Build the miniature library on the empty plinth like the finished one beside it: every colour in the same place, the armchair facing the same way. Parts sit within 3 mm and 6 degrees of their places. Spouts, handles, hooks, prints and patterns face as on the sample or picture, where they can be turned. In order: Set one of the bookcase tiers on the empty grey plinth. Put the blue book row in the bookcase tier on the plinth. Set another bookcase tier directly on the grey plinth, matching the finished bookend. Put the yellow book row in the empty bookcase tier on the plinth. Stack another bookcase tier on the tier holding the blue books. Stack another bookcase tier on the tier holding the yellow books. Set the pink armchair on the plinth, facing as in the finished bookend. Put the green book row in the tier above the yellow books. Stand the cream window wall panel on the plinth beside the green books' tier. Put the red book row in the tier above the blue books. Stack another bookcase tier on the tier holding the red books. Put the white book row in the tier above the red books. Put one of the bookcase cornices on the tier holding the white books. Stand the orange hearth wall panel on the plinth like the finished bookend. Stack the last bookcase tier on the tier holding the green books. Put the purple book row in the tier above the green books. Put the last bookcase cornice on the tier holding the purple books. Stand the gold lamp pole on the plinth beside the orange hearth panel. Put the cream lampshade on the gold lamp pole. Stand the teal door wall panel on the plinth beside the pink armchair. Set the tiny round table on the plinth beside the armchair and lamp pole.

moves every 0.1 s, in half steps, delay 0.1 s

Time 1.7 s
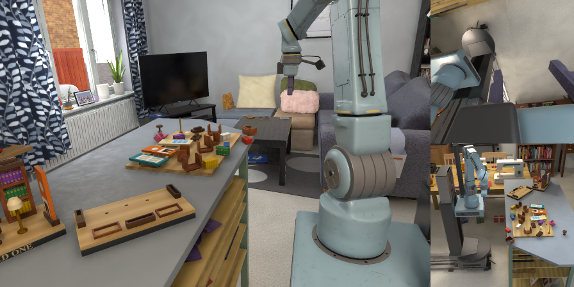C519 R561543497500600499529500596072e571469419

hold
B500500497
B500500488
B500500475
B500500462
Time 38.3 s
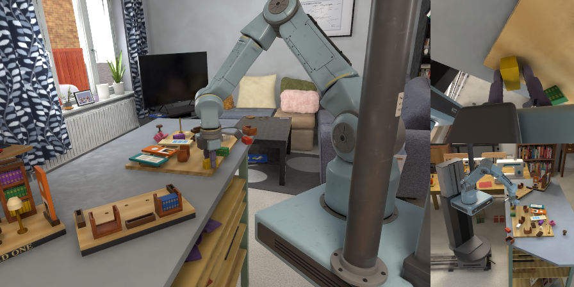C519 R494595469501600500451500587022e549484474

R499500504
R499500502
R499500502500500500496
hold
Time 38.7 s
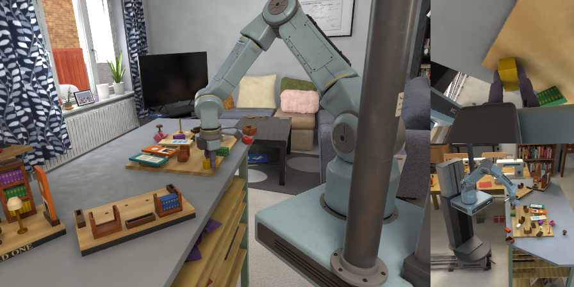C519 R494595470501600500451500587022e549484474

R500498500
R499482497
R497466495
R490458480
R475460460
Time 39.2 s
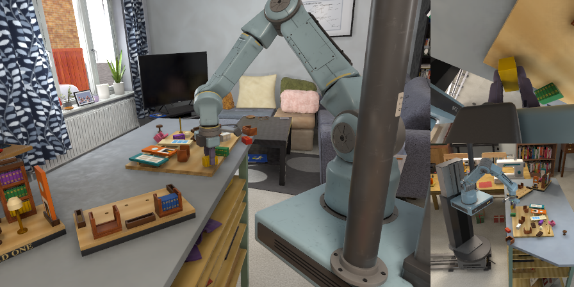C519 R494590469501600500451500587022e550480471

R461464439500498500500e479486472
R452470422
R450474415
R445476409
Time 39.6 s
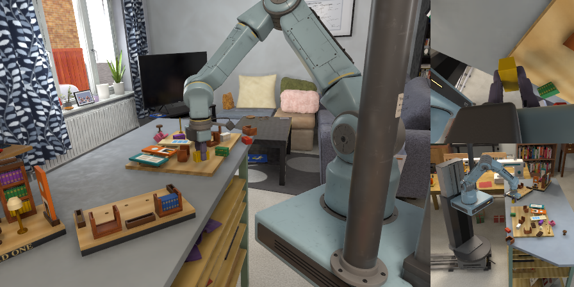C519 R485582455501600500450500587022e543477464

R444478411
R446480413
R444480411e450506467
R444480411
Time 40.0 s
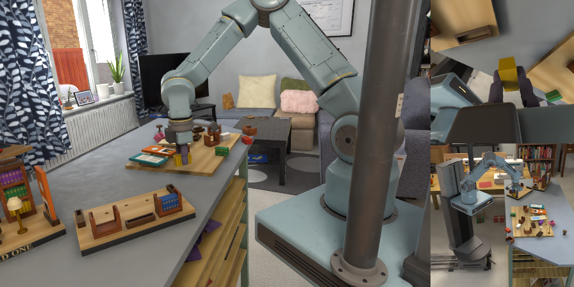C519 R473578436501600501450500587022e532477455

R444482411
R445484409
R445484409498500499500
R446486413
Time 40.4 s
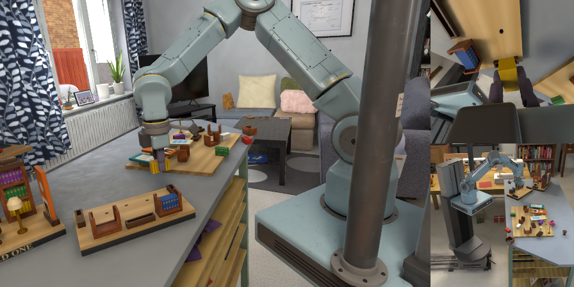C519 R461574416501600501450500587022e520479445

R446488412
R444492411e446526451
R446496413499498502500e445532449
R448504418e449532448
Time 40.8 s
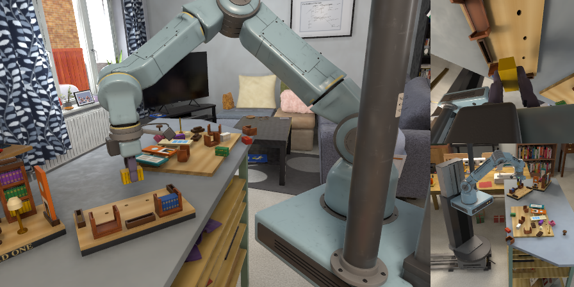C519 R448571397501600500450501587022e508485434

R461514433e456532454
R470524450
R483530474
R494528492
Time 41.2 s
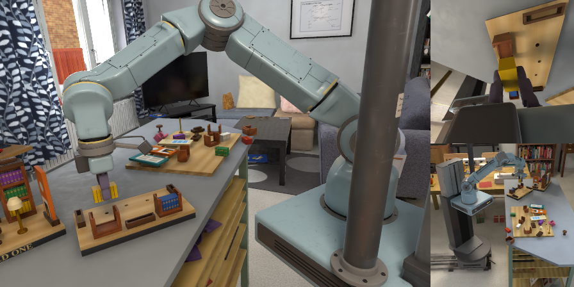C519 R441574384501600500450501586022e501490427

R500518500
hold
hold
hold
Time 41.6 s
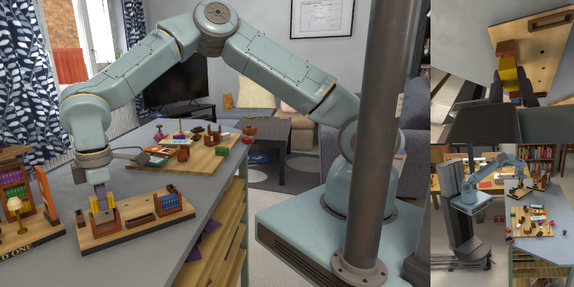C519 R440578383501600500450501586022e499492426

R500504500
R498508499
R498516499503498499500
R500522500
R502530501500500500500
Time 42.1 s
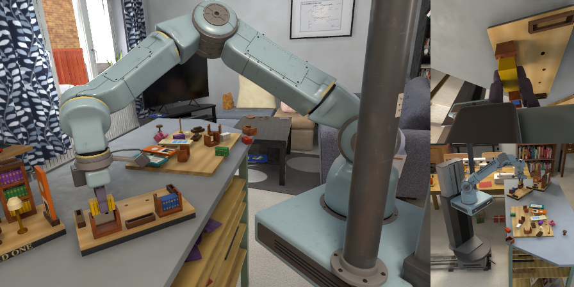C519 R440581383501600501449500586022e498494425

R501538503
R500538500
R501528498
R500516500
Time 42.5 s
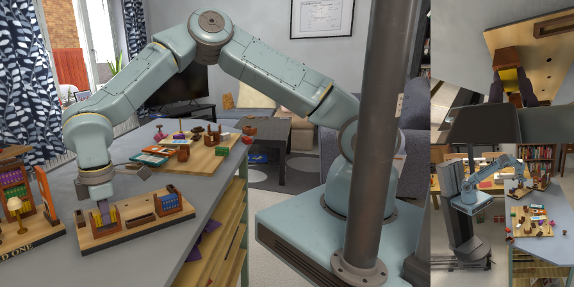C519 R440588383501600500449500586022e496497426

R500510500
hold
hold
R500502500500500500510
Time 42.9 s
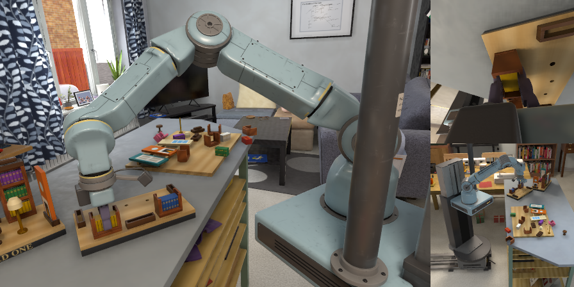C519 R440590383501600501449500586022e495498425

R500502500500500500509
hold
hold
hold
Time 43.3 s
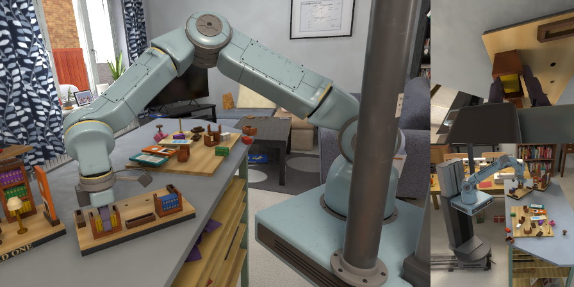C519 R440590383501600501449500586031e495498425

hold
R501500498
R503496497
R503480497
R502462501
R503452509500502500500e517478512
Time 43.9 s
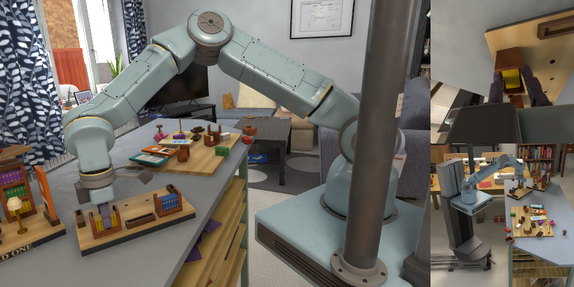C519 R440586383501600501449500586031e497496425

R505450523500504500539
R513460550500510500500
R521470574500514500500
R525480594498518499500
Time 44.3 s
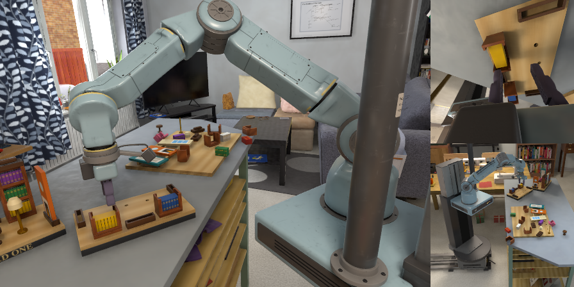C519 R442578391501600501454500589051e501491429

R527486605498518499500
R531490608500520500500
R529492606500520500500
R529494606500518500500e546488553
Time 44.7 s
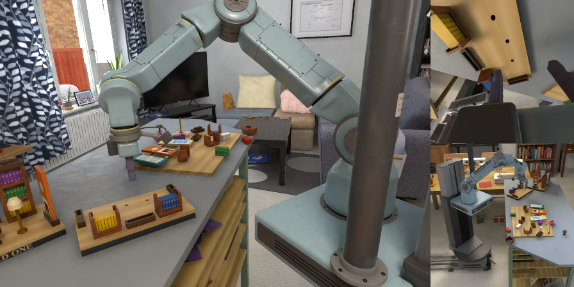C519 R450574416501600500469501595070e515484444

R529496608500518500500e546492553
R529496608500518500500e546492548
R529496606500518500500e543494543
R529498606500518500500e542498541
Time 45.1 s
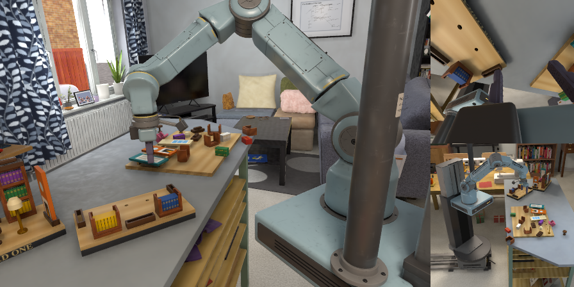C519 R455574436500600499480501598070e522482452

R529500606500518500500e538500539
R529502608500520500500e536504539
R529504608500520500500e534508538
R531508608500518500500e532514539
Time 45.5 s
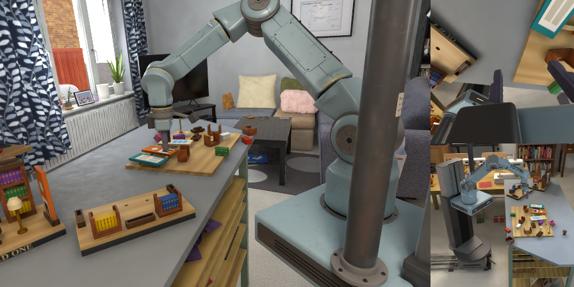C519 R462574463500600499497501600070e533483463

R528512603500518500500e528516538
R523520587500516500500e517520533
R519528567502512501500e510522528
R510532541502508501500
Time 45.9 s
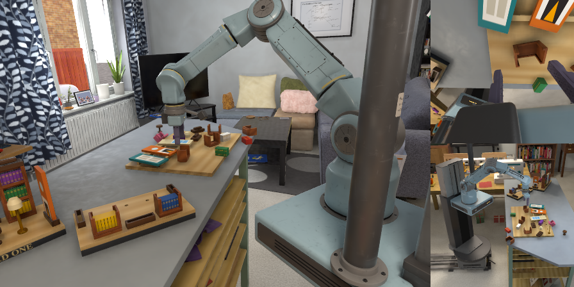C519 R467577480500600499507501600070e537486469

R503530516
R499518502
R501506498
hold
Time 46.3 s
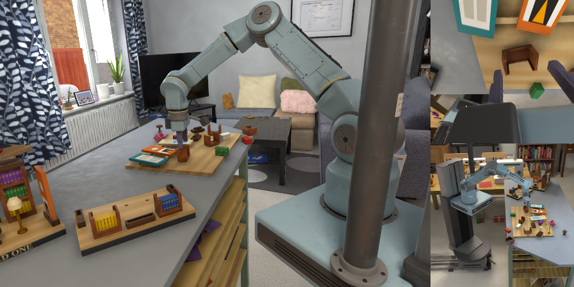C519 R468582484500600499510501600070e537489472

hold
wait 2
R499508502501500498500
R499518504
R499526502501500498500
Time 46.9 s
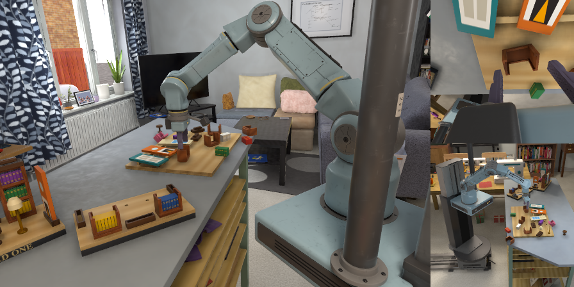C519 R468583484500600500510500600070e536489472

R501528503
R500522500
R500516500500500500484
R501508503
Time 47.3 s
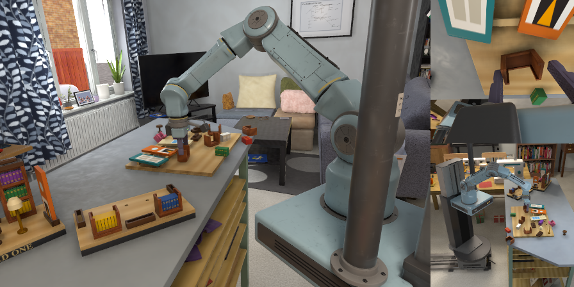C519 R468588484501600500510500600070e535492473

R501504504
R501500504
hold
hold
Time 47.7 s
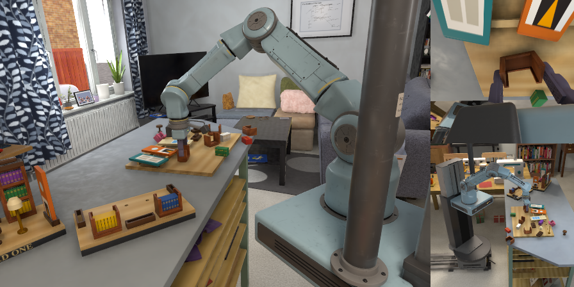C519 R468589485501600500509500600057e534493474

R500500500500500500496
R500498500
R500482500
R499466496500502500500
